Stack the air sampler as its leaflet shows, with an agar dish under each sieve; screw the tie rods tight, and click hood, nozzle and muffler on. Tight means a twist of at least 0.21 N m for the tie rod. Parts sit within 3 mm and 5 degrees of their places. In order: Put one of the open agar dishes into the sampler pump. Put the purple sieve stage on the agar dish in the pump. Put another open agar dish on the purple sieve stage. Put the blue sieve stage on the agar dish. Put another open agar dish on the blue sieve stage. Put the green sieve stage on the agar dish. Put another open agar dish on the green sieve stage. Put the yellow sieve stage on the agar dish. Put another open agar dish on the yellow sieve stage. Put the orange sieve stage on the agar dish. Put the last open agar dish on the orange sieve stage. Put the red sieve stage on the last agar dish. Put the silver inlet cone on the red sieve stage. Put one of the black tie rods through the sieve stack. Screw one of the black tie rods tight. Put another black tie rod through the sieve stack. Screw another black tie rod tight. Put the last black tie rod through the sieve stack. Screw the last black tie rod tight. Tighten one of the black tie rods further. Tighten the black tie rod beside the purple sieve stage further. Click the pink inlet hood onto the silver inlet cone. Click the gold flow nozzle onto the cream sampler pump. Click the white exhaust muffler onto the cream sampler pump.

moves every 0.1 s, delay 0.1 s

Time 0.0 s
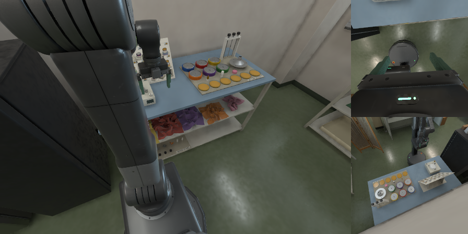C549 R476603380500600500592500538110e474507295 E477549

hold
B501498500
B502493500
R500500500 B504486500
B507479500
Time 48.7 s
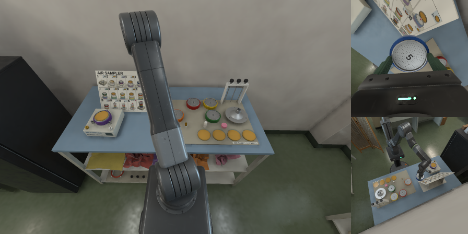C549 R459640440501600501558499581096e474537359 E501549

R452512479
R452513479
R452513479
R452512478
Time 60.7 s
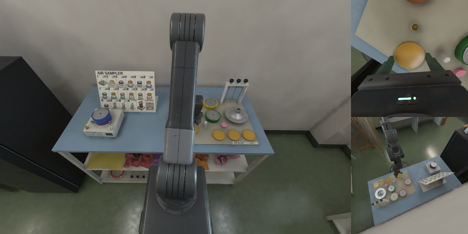C549 R522686386501600500570500571086e504539365 E501549

R447490506500498501500
R447490507
R447490507500498500500
R447490507
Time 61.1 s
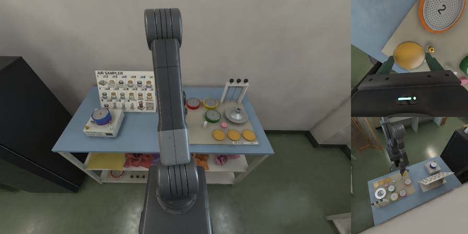C549 R500682389500600500569500573086e487536361 E501549

R447490506500499501500
R448490507501499501500
R448490507501498501500
R447490506500498501500
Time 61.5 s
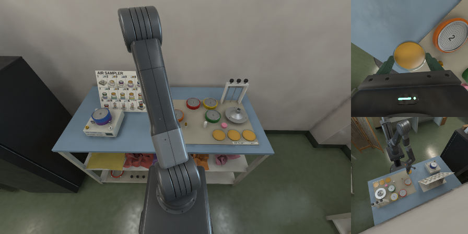C549 R477678392501600500567500574086e473534355 E501549

R447490507
R448490507500499501500
R448490506500498501500
R448490506
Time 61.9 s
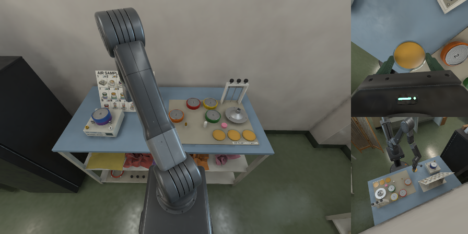C549 R454674395500600500566500575086e462535350 E501549

R448489506500499500500
R448490506500498500500
R448490506
R449490507500499501500
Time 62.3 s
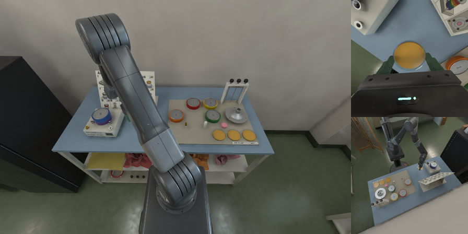C549 R431670398501600500564500577086e452537347 E501549

R449489507500499501500
R448489506500498501500
R448490506
R448490506500499500500
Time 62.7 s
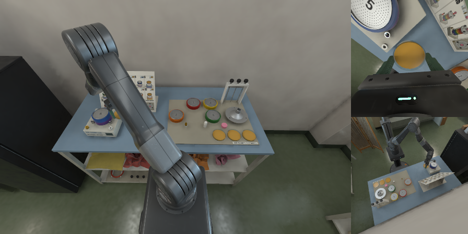C549 R409666401500600500562500578086e443542345 E501549

R448491506500498500500
R450495506
R453501506501499501500
R464508504501499501500
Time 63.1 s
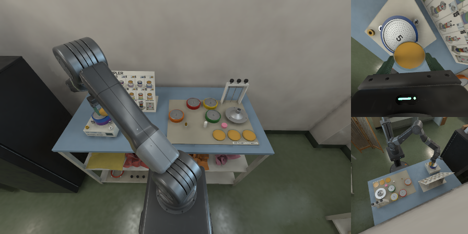C549 R386663404501600499561500580086e433551344 E501549

R480514502
R493513501
R499506500
hold
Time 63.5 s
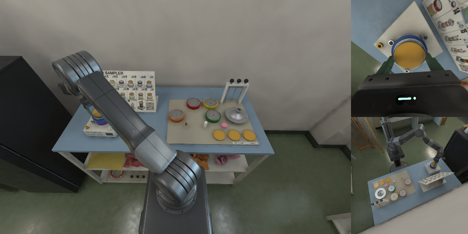C549 R376668406500600500560500580086e427560345 E501549

hold
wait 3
R502498499
hold
R502499499
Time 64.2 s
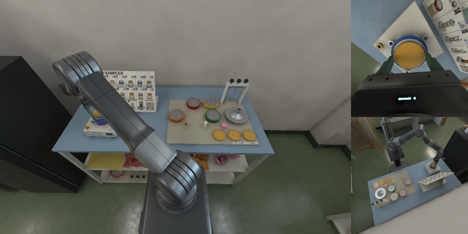C549 R376668406500600500560500580086e426560345 E501549

hold
hold
hold
R501501499
R501503498
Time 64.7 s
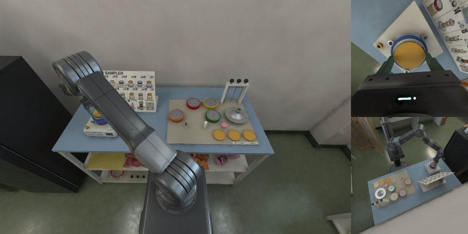C549 R376669406500600500560500580086e427560345 E501549

R501505498
R501504499
hold
hold
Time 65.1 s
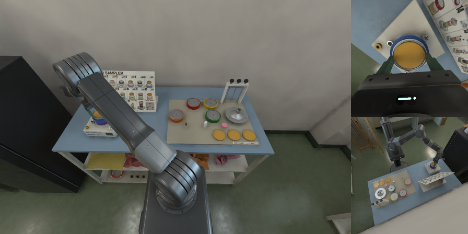C549 R376671405500600500560500580086e426561346 E501549

R501499499
hold
R501499499500500500524
hold
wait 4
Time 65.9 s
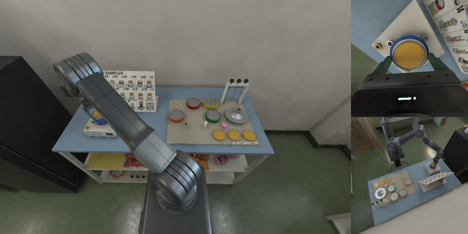C549 R376671405500600500560500580110e426561346 E501549

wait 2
R503488499
R508478500
R525477501
R542485502
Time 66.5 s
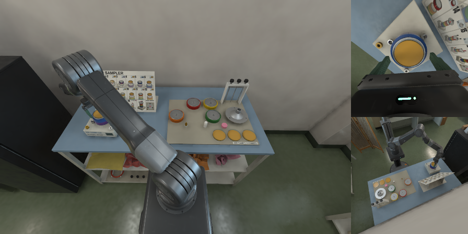C549 R377667406500600500560500580110e428558345 E501549

R552494503
R555501504
R556505504500499500500
R556506503
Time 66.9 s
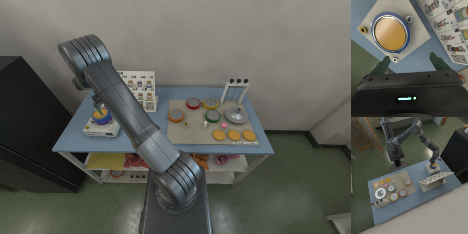C549 R397664407500600500560500580110e438548346 E501549

R556506503
R556505503
R556505504
R555506504
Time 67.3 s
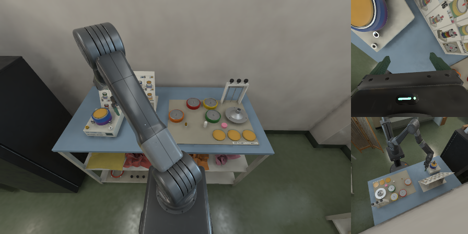C549 R421666409499600500559500581110e449542350 E501549

R555506503
R556506503
R556505504500499499500
R556506504
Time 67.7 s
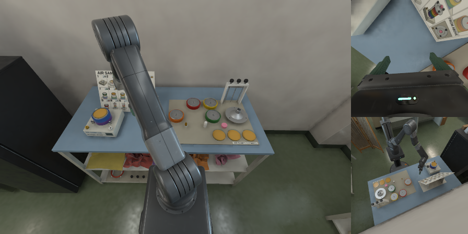C549 R445669411499600500559500581110e460539354 E501549

R555506503
R555506504
R556506504
R556506503
